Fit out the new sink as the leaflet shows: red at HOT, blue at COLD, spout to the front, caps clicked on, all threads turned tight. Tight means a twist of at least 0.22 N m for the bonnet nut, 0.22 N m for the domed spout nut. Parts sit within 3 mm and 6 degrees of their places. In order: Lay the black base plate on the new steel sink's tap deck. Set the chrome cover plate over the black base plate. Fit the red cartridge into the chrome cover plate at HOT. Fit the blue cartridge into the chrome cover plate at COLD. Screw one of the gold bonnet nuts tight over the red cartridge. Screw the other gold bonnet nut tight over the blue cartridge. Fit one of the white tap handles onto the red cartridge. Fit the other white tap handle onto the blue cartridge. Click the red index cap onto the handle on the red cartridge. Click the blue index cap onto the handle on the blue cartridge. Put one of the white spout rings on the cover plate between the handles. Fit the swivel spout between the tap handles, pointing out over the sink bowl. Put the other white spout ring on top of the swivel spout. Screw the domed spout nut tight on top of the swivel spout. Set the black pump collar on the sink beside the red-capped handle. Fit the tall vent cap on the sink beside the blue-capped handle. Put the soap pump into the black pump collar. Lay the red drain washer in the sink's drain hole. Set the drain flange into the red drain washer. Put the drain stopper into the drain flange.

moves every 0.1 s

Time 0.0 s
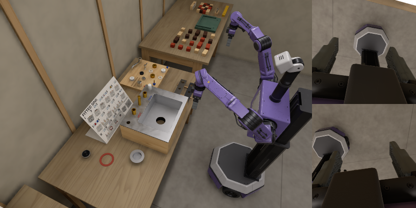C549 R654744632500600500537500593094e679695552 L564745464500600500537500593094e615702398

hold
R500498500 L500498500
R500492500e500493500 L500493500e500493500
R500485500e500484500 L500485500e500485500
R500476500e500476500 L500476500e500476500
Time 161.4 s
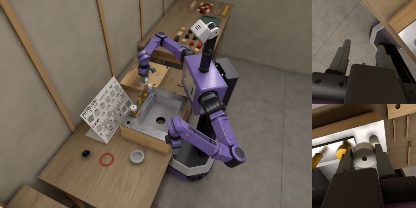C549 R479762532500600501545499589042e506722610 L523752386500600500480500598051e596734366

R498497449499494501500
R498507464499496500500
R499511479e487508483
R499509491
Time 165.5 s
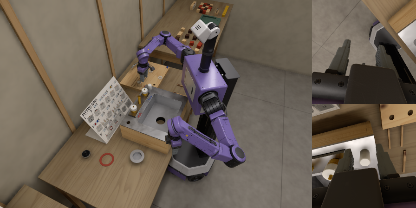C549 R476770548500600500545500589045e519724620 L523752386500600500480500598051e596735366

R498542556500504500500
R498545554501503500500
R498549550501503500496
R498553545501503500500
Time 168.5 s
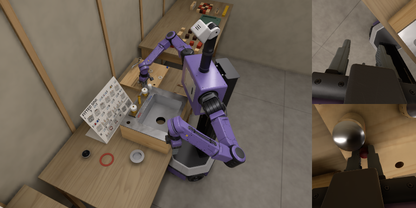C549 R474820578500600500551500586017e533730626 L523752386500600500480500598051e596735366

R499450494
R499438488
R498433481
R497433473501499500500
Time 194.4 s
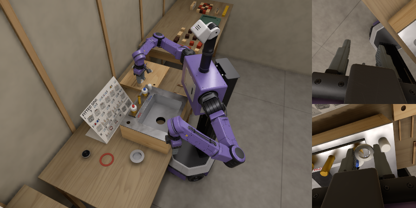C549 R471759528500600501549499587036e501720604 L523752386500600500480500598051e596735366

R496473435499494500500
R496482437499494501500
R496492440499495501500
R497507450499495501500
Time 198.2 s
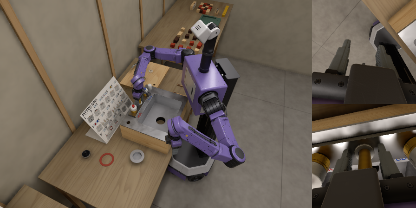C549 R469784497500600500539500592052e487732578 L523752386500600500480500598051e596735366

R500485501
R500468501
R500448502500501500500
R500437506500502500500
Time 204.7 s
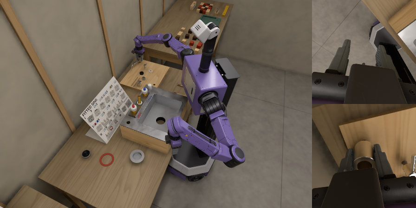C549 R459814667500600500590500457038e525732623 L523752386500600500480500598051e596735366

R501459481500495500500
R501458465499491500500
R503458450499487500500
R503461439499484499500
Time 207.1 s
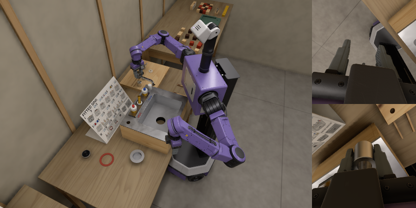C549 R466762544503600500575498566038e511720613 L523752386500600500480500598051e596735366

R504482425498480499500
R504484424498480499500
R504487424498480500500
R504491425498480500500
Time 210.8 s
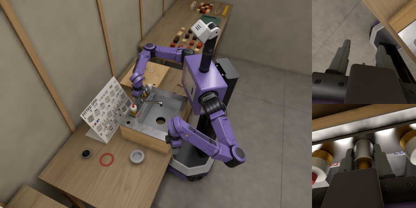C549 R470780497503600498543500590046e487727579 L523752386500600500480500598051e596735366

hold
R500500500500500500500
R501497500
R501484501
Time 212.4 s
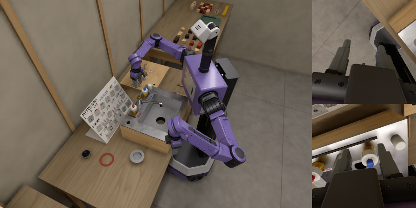C549 R466763526503600499553500585052e500720602 L523752386500600500480500598051e596735366

R498524569501509500500
R499524569501509500500
R501524568501509500500
R502524568501509500500
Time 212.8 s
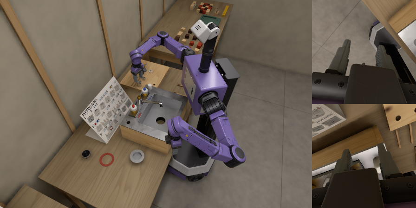C549 R465771548502600498562500579052e514723616 L523752386500600500480500598051e596735366

R504524568501509500500
R506524569501509501500
R507524569501509501500
R510524568501509501500
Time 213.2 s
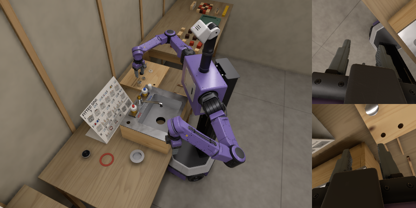C549 R466779570502600499569500572052e529725625 L523752386500600500480500598051e596735366

R512524567501509500500
R516524567501509500500
R518524566501509500500e547501510
R522524566501509500500e546499507
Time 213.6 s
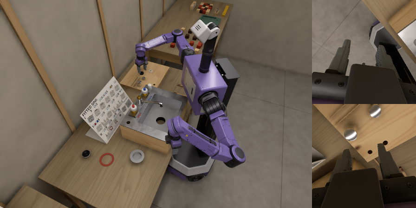C549 R471787591501600499576500565052e545727629 L523752386500600500480500598051e596735366

R524524565501509500500e544497504
R525523564501508500500
R525523563501508501500
R525524562501508501500
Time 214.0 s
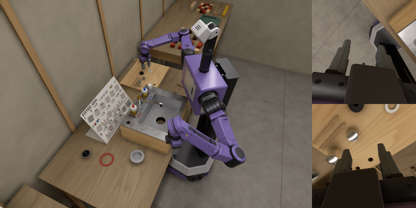C549 R478794612501600499582500558052e558726630 L523752386500600500480500598051e596735366

R524525559501508501500
R521531550501507500500
R517537540501506500500
R511541526
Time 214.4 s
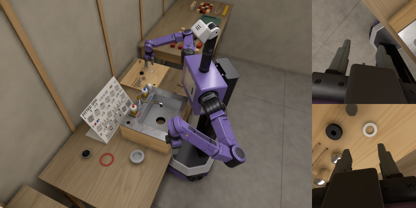C549 R485804629500600500586500551052e565727630 L523752386500600500480500598051e596735366

R506538515
R503527506
R501514502
hold
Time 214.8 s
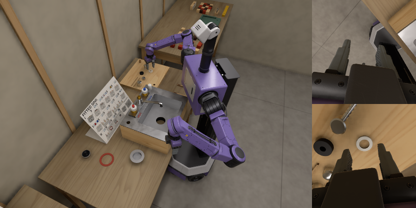C549 R486813633500600500587500549052e564728630 L523752386500600500480500598051e596735366

hold
hold
hold
R499509500
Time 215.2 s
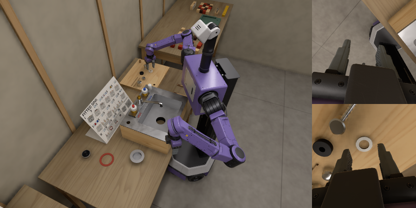C549 R486814633500600500587500549052e564728630 L523752386500600500480500598051e596735366

R500519500
R500525500
R500525500
R500517500
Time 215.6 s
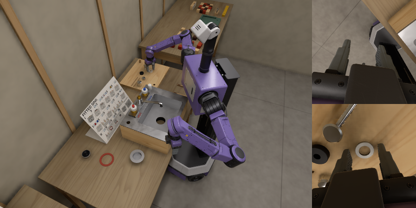C549 R486821633500600500587499549052e561729630 L523752386500600500480500598051e596735366

R500509500
hold
hold
hold
R500500500500500500460
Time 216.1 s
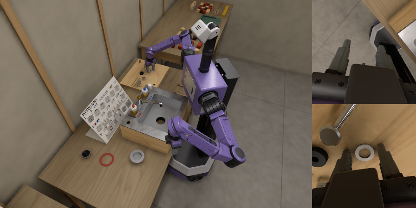C549 R486823633500600500587500549052e560729630 L523752386500600500480500598051e596735366

R500500500500500500460
R500500500500500500463
hold
R500493498
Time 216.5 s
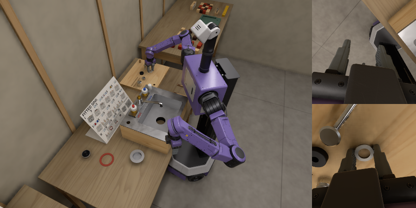C549 R486823633500600500587500549036e560729630 L523752386500600500480500598051e596735366

R499480493
R498466483500498500500
R496455469499496500500
R495452457500494500500
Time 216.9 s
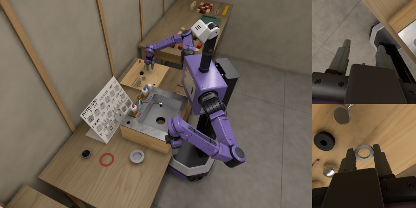C549 R485812627500600500586500551036e564728630 L523752386500600500480500598051e596735366

R493453448500493500500
R492457443500492500500
R491460439499491500500
R491462438499491499500
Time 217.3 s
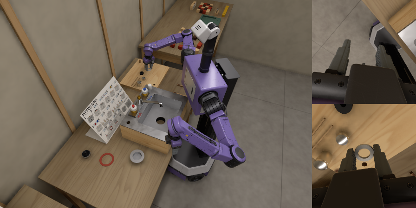C549 R483798609499600500581500559036e564727630 L523752386500600500480500598051e596735366

R492463436499491499500
R492464436500491499500
R492466435500491500500
R491467435500491500500
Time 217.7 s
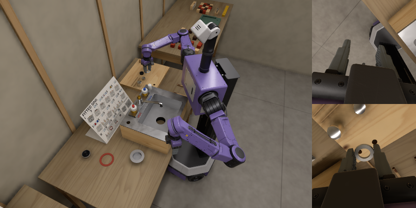C549 R481787589500600501575500566036e555727630 L523752386500600500480500598051e596735366

R491468435499491500500
R491468434499491500500
R491469434499491500500
R492470434500491500500
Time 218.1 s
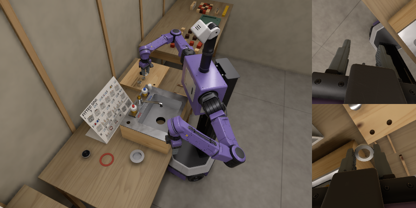C549 R478777568500600500568500573036e539726628 L523752386500600500480500598051e596735366

R491470434500491500500
R491470434500491500500e438490472
R491471433499491500500e440490467
R492473432499491500500e442490462
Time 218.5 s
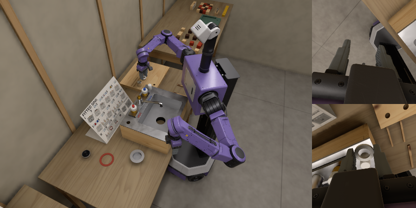C549 R475767546500600501560499580036e519722620 L523752386500600500480500598051e596735366

R492474432499491500500e444490456
R491475432499490500500
R491477431499490500500
R491480430499490500500
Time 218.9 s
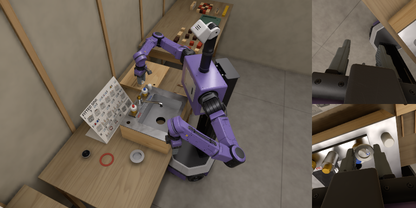C549 R473759525500600500551499586036e502719605 L523752386500600500480500598051e596735366

R491483430499491500500
R491490433499491501500
R491500439500492501500
R493510451500493501500
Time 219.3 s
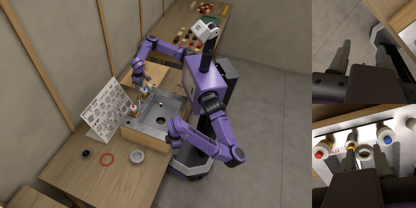C549 R470756503500600501543499590036e491714586 L523752386500600500480500598051e596735366

R495519467e487512470
R496520482499497501500e493514485
R498515493
hold
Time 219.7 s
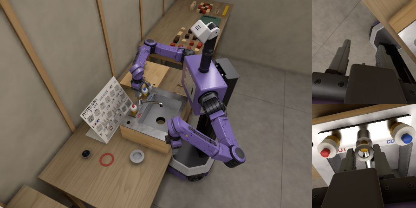C549 R469762497500600500540500592036e488717578 L523752386500600500480500598051e596735366

hold
hold
hold
R499502500
R499505501
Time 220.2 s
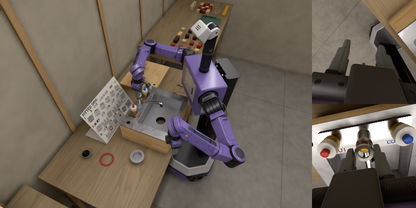C549 R469762497499600500539500592036e488718578 L523752386500600500480500598051e596735366

R499507501
R500507501
R500506500
R500506500
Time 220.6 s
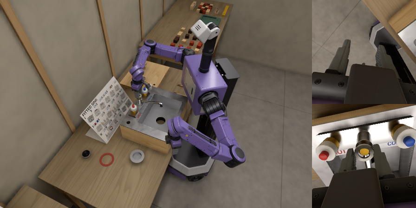C549 R469764497499600500539500592036e488719578 L523752386500600500480500598051e596735366

R500507500
R500507500
R500509500
R500510500
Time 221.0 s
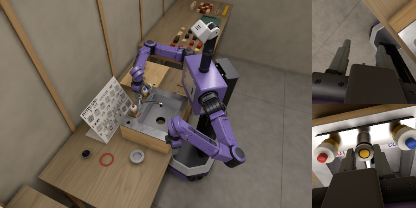C549 R469767497500600500540500592036e487720578 L523752386500600500480500598051e596735366

R500510500
R500508500
R500506500
hold
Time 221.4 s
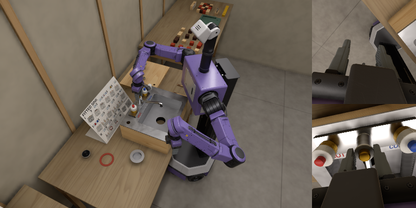C549 R469769497499600500540500592036e487721578 L523752386500600500480500598051e596735366

hold
R500501500500500499500
hold
hold
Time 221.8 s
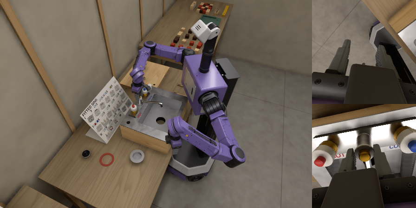C549 R469769497500600500540500592036e487721578 L523752386500600500480500598051e596735366

hold
R500502500500500500516
hold
R500501500
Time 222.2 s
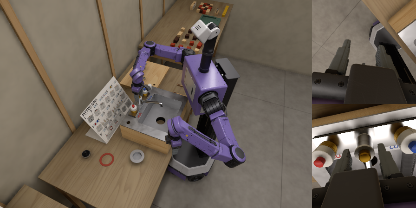C549 R469770497500600500540500592052e487722578 L523752386500600500480500598051e596735366

hold
R500492503
R500481506
R501472516500501500500
R501471529500502500500
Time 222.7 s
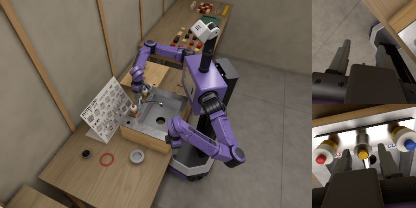C549 R469766498500600500540500592052e488719580 L523752386500600500480500598051e596735366

R502478545500504500500
R502489559500504500500
R502501569500505499500e531506556
R502510573500505499500
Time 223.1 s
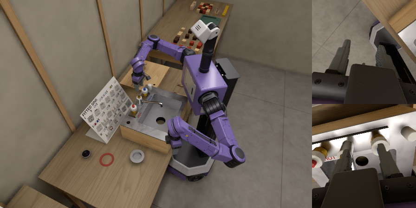C549 R469760515499600500543501590052e495717594 L523752386500600500480500598051e596735366

R502517573500505499500
R502522573501505500500
R503525572501505500500
R503527571501505500500
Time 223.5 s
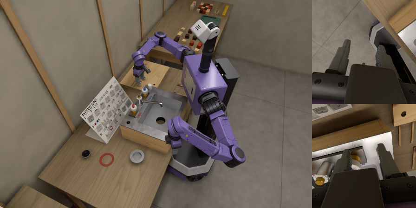C549 R469766538500600499548501588052e509721612 L523752386500600500480500598051e596735366

R503528570501505500500
R502530570501505499500
R502531569501505500500
R502533569501505500500
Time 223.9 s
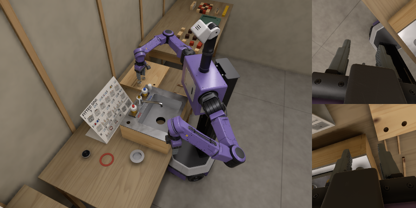C549 R470776560500600500553500585052e525724623 L523752386500600500480500598051e596735366

R503534568501505500500
R503536567500505500500
R502538565500505500500
R502541563500505500500
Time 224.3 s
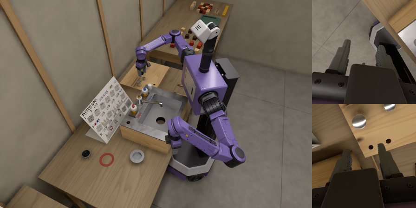C549 R470787581500600499558501582052e540727628 L523752386500600500480500598051e596735366

R502546559501504500500
R502550554501504500500
R502551544
R501547531
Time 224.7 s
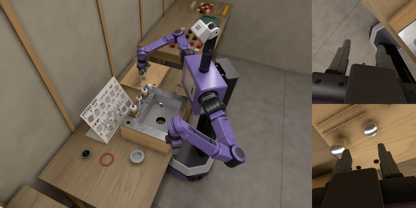C549 R471802599500600500561500579052e546728630 L523752386500600500480500598051e596735366

R501537517
R500522507
R500509502500501501500
hold
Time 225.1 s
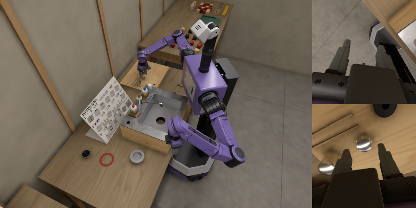C549 R471812604500600500562500579052e545728629 L523752386500600500480500598051e596735366

hold
R500500500
R500502500
R499511500
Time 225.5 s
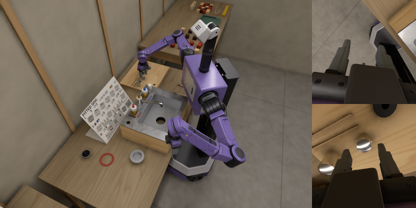C549 R471812604500600500562500578052e545728629 L523752386500600500480500598051e596735366

R500521500
R500529500
R500529500
R500521500
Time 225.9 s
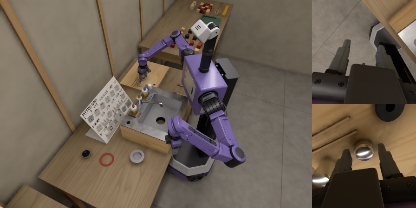C549 R471820604500600500562500578052e542729629 L523752386500600500480500598051e596735366

hold
hold
hold
hold
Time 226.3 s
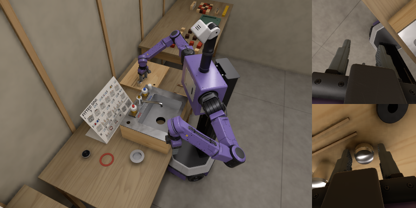C549 R471822604500600500562500578052e541729629 L523752386500600500480500598051e596735366

R500500500501500500460
R499500500501500500460
R500500500500500500460
R500500500500500500490
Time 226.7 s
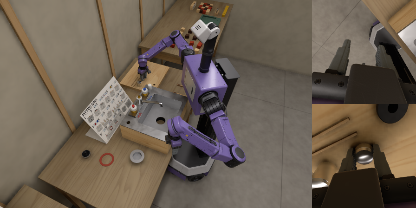C549 R471822604500600500562500578035e541729629 L523752386500600500480500598051e596735366

R500491498500500500490
R500476496500500500490
R499459488500499500500
R499447477500498500500
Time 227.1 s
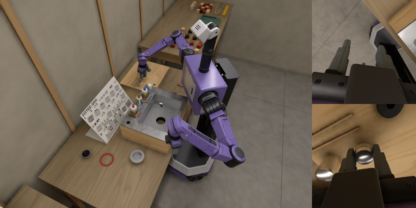C549 R470814602499600500562500579035e543729629 L523752386500600500480500598051e596735366

R499443465500497499500
R499443455500497499500
R499446448500496499500
R499450444500496499500
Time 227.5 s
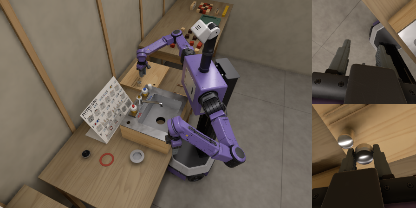C549 R470797588500600500559500581035e543728629 L523752386500600500480500598051e596735366

R499453441500496500500
R499456439500496500500
R499458437500495500500
R499460436500495499500e456493483 Le500500501
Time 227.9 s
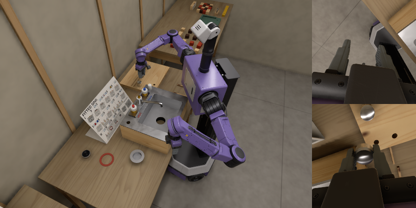C549 R470782569500600501555500583035e533726626 L523752386500600500480500598051e596735366

R499462435500495500500
R499464434499495500500
R499465433499495500500
R499465433499495500500
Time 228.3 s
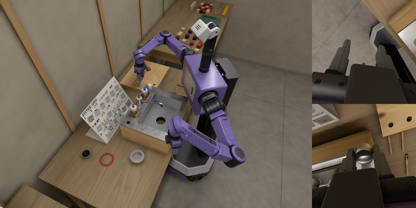C549 R470771548500600501550499586035e517723619 L523752386500600500480500598051e596735366

R499466433499496500500
R499468432500496500500
R498469432500495500500
R498471431500495500500e459485447
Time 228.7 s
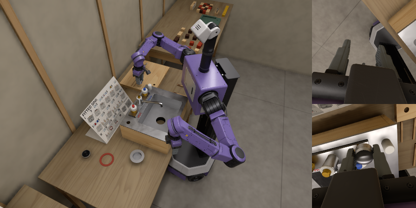C549 R470760526500600501546499589035e502718605 L523752386500600500480500598051e596735366

R499475430499495500500e463487443
R499480429499495500500e467490440
R499489435499495500500
R499501447
